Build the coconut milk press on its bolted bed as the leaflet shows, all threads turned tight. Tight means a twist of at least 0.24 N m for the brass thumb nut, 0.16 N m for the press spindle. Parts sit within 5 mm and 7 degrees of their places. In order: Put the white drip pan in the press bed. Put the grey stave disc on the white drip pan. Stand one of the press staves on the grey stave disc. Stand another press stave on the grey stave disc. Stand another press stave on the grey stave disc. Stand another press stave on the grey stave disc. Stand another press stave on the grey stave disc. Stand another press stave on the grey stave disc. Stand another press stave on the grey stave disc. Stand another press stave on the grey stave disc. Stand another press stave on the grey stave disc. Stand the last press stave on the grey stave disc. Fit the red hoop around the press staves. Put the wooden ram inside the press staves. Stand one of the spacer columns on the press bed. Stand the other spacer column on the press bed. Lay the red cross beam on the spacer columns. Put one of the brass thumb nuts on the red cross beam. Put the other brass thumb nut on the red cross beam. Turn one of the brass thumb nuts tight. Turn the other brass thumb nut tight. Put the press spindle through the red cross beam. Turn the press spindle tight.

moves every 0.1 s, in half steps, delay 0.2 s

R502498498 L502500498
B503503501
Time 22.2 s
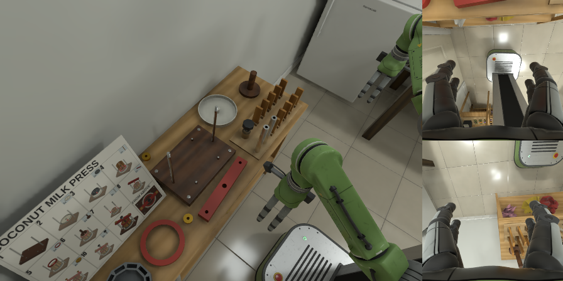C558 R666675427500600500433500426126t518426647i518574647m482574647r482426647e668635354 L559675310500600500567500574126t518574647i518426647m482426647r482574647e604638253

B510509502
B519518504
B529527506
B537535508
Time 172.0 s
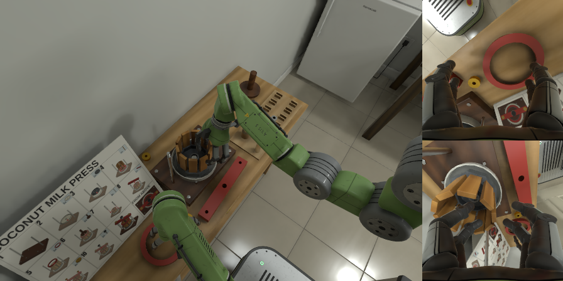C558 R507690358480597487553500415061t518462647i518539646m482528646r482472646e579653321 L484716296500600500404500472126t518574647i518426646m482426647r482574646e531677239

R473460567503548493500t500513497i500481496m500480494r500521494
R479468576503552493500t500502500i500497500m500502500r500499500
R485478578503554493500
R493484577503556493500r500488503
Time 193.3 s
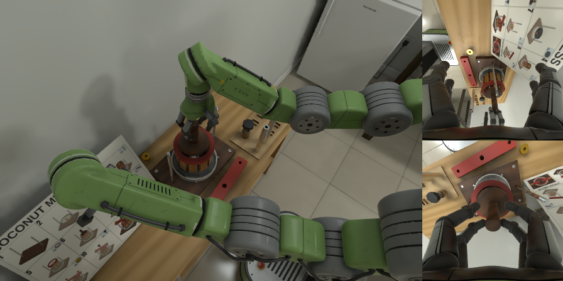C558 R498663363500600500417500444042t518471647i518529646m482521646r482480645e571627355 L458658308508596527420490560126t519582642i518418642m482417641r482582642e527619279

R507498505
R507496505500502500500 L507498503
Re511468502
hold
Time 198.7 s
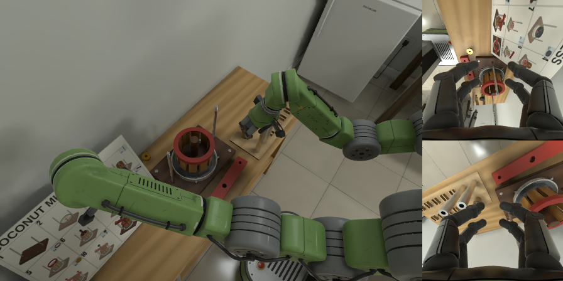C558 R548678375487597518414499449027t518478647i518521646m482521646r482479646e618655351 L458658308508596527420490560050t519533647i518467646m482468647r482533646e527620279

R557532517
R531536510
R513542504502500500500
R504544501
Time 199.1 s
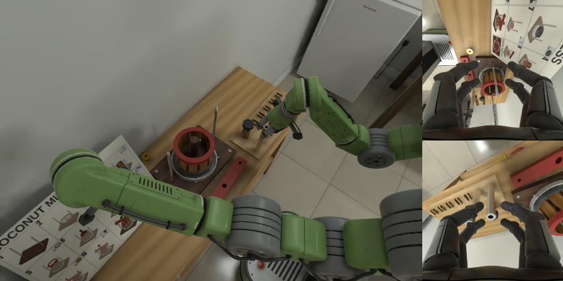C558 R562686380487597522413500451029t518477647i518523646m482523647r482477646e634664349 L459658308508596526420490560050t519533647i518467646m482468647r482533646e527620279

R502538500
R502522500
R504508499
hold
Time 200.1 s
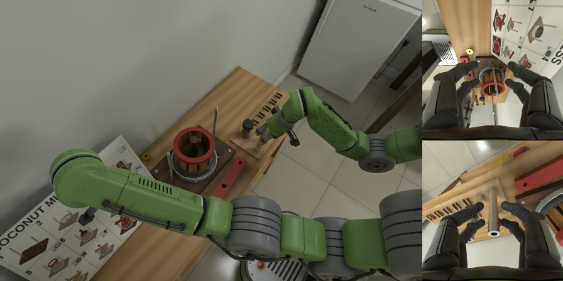C558 R562694380487597523413500451029t518477647i518523646m482523647r482477646e637668348 L458658308508596526420490560050t519533647i518467646m482468647r482533646e527620279

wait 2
Rm500488499r500512499
Rm500483494r500517494
Rm500483494r500517494
Rm500483493r500516493
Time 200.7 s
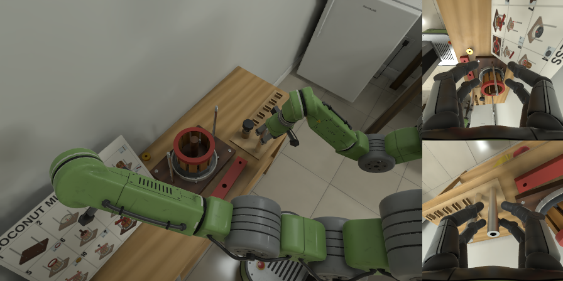C558 R562694380487597523413500451029t518477647i518523646m482517646r482482646e637668348 L458658308508596526420490560050t519533647i518467646m482468647r482533646e527620279

Rm500484493r500516493
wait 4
R502492500
R502484500
R500476500
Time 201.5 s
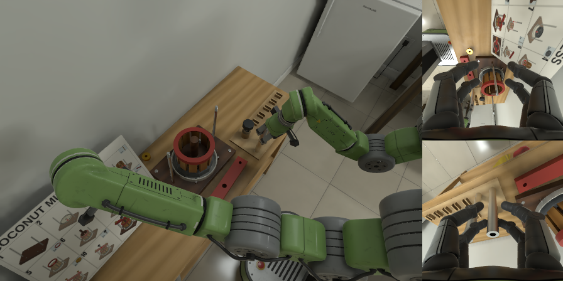C558 R562694380487597523413500451029t518477647i518523646m482515645r482484645e637668348 L458658308508596526420490560050t519533647i518467646m482468647r482533646e527620279

R500472498
R493464495
R484458493
R469454488
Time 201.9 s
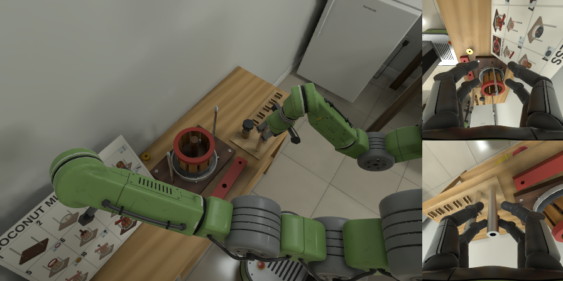C558 R561689380487597523413500451029t518477647i518523646m482515645r482484645e635666349 L458658308508596526420490560050t519533647i518467646m482468647r482533646e527620279

R456452482
R442448477
R434444475500498500500
R427436472500494500500
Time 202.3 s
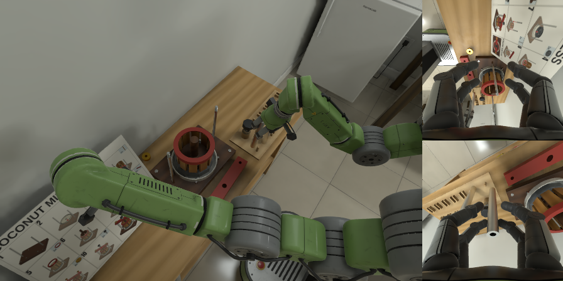C558 R554680377487597523413500451029t518477647i518523646m482515645r482484645e628660350 L458658308508596526420490560050t519533647i518467646m482468647r482533646e527620279

R425428470500492502500
R427422470498490502500
R431420469498488502500
R432420467500486502500
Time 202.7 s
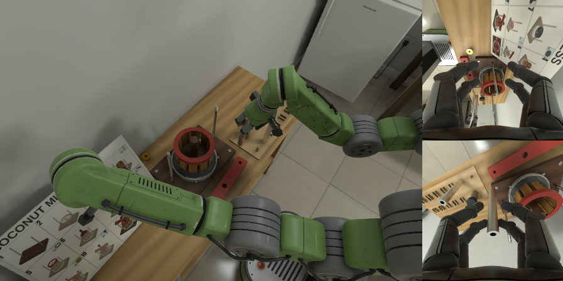C558 R538667371487597522415501447029t518477647i518523646m482515645r482484645e614648350 L458659308508596526420490560050t519533647i518467646m482468647r482533646e527620279

R430420467500486502500
R427422464498484502500
R425426462499482504500
R422434459501482504500
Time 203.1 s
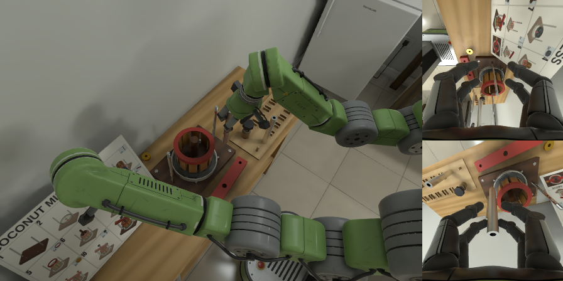C558 R523651364486597521420501440029t518477647i518523646m482515645r482484645e600632348 L458658308508596526420490560050t519533647i518467646m482468647r482533646e527620279

R420440457500482502500
R418446455498482502500
R416452456499484504500
R418460455501486504500
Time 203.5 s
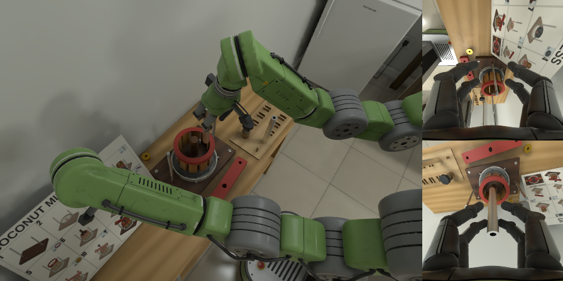C558 R506638355484597519428501430029t518477647i518523646m482515645r482484645e585618345 L458658308508596526420490560050t519533647i518467646m482468647r482533646e527620279

R424468458501486504500
R436478464499488504500
R450488473499492504500
R465496480499494504500
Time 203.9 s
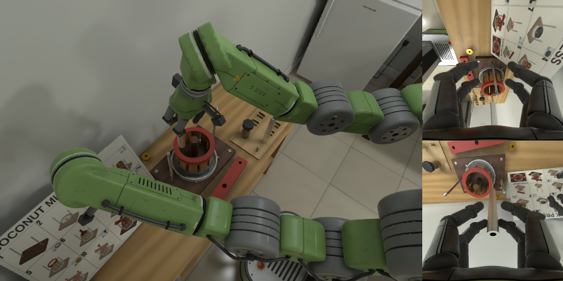C558 R489631346482597517435501424029t518477647i518523646m482515645r482484645e570607341 L458659308508596526420490560050t519533647i518467646m482468647r482533646e527620279

R479502488
R491506496499498504500
R500506500
hold
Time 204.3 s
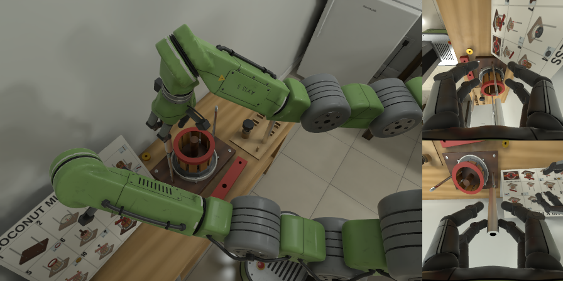C558 R481630342481597516438501422029t518477647i518523646m482515645r482484645e564601339 L458658308508596526420490560050t519533647i518467646m482468647r482533646e527620279

R504500501
hold
hold
hold
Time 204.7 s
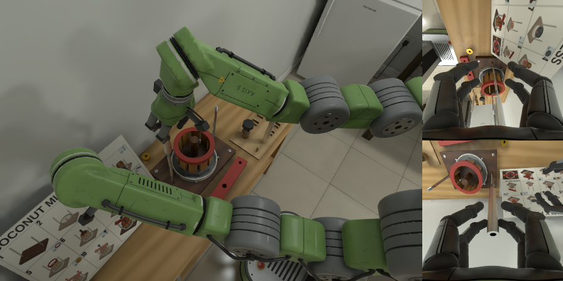C558 R481631342480597516438500421029t518477647i518523646m482515645r482484645e564603339 L458658308508596526420490560050t519533647i518467646m482468647r482533646e527620279

hold
hold
R508496500
hold
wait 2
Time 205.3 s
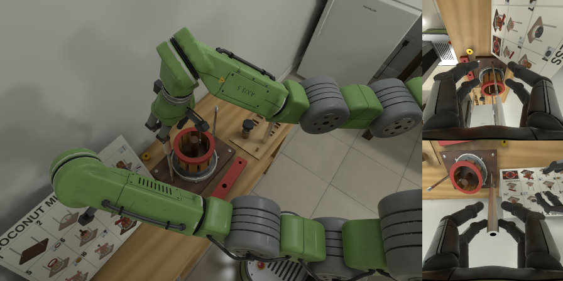C558 R481631342480597516438500421029t518477647i518523646m482515645r482484645e564603339 L458658308508596526420490560050t519533647i518467646m482468647r482533646e527620279

hold
R504502501
R504504501
R506504501
